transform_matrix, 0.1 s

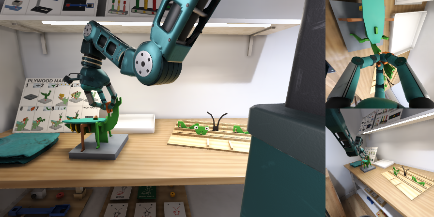R 471 282 941, 42 -19 -89, 63 -65 44, 1, tips 0 -7 151, 6 3 152, -12 7 153. Base. Camera -142 180 1073, 95 -18 -24, -19 -98 0
matrix: 0.659 0.625 0.419 0.471 0.737 -0.648 -0.192 0.282 0.151 0.435 -0.887 0.941; gripper: 0.001; thumb: 0.000 -0.007 0.151; index: 0.006 0.003 0.152; middle: -0.012 0.007 0.153
base: 0.000 0.000 0.000

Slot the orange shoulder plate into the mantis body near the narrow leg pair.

matrix: 0.664 0.626 0.410 0.470 0.734 -0.649 -0.200 0.281 0.141 0.434 -0.890 0.937; gripper: 0.009; thumb: 0.000 0.008 0.143; index: -0.014 -0.009 0.137; middle: 0.012 -0.007 0.137
